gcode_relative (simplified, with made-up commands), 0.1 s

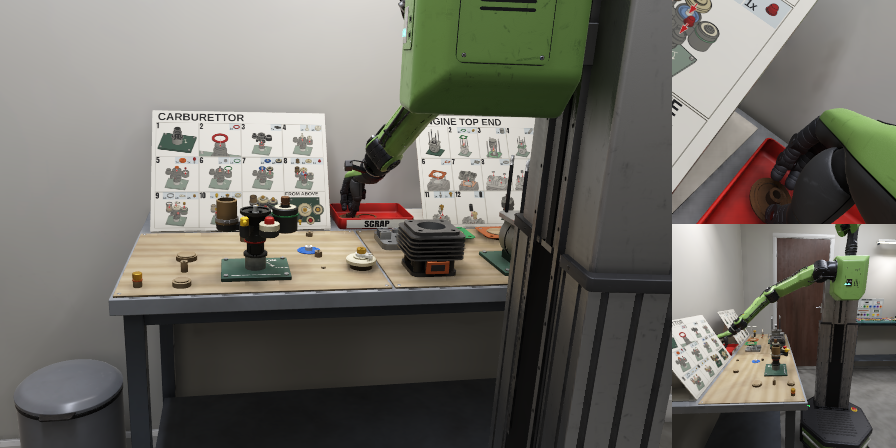R 148 -799 26, 12 -18 -98, 28 -94 20, 22, tips 15 28 124, 24 65 126, 6 65 125, -10 40 66. Base. Camera 220 719 414, -2 -96 -27, -100 1 4

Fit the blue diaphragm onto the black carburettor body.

G91 G1 X0.6 Y0.4 Z9.0 A0.0 B0.0 C0.0 S22.7
